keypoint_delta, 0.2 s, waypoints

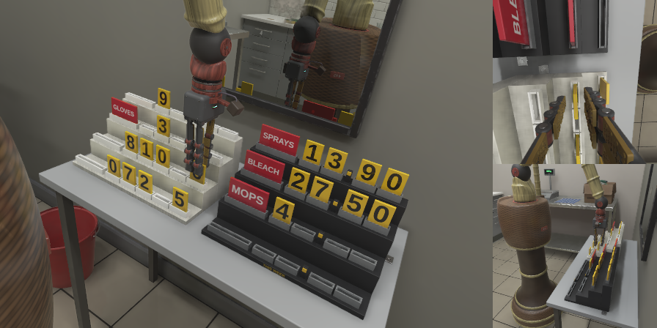R -58 403 705, -1 100 1, -51 0 -86, 30. Base. Camera 1272, 7 49 87, 99 -13 0

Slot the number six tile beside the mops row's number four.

R499506499495500491507500511
